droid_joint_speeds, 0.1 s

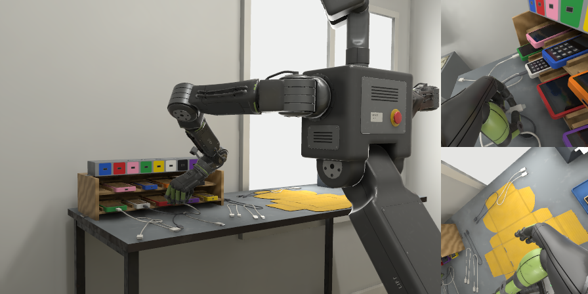R joints 121 79 -120 77 -50 75 -121, 471 -419 270, -4 91 -42, 55 -33 -77, 96, tips 15 -12 123, 21 106 124, 4 106 125, -13 107 122, -28 104 102. L joints 90 33 -123 93 -122 89 -11, 523 291 37, 30 7 -95, 7 -100 -5, 1, tips 18 -34 106, 18 -56 108, 6 -45 63, -10 -43 56, -22 -42 51. Torso joints 426. Base. Camera -733 999 303, 81 -58 -5, -58 -82 1

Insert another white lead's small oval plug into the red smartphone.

[0.00, 0.00, 0.00, 0.00, 0.00, 0.00, 0.00, 0.00, 0.000, 0.000, 0.000, 0.000, 0.000, 0.000, 0.000, 0.000, 0.000, 0.000, 0.000, 0.000, 0.000, 0.000, 0.000, -0.06, -0.11, 0.03, -0.30, 0.02, -0.10, -0.15, 1.00, 0.000, 0.000, 0.000, 0.000, 0.000, 0.000, 0.000, 0.000, 0.000, 0.000, 0.000, 0.000, 0.000, 0.000, 0.000, 0.000, 0.000, 0.000, 0.00]
